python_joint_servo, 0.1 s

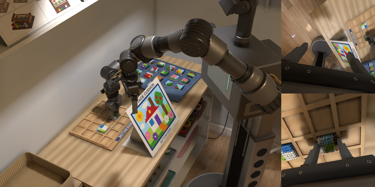R joints 65 41 -91 63 -65 -9 -24, 548 -416 37, 0 0 -100, -72 -70 0, 49. L joints 136 -13 -139 83 -31 50 -166, 536 -20 435, 0 0 -100, 0 -100 0, 110. Torso joints 847. Base. Camera 786 1043 1330, -21 -76 -61, -96 29 -3
right.servo_j([1.135, 0.715, -1.594, 1.100, -1.140, -0.155, -0.417])
right.gripper.move(0.049)
left.servo_j([2.374, -0.233, -2.430, 1.456, -0.537, 0.876, -2.894])
left.gripper.move(0.110)
torso.move(0.847)
base.move(0.000, 0.000, 0.000)

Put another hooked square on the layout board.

right.servo_j([1.131, 0.711, -1.595, 1.089, -1.135, -0.152, -0.423])
right.gripper.move(0.064)
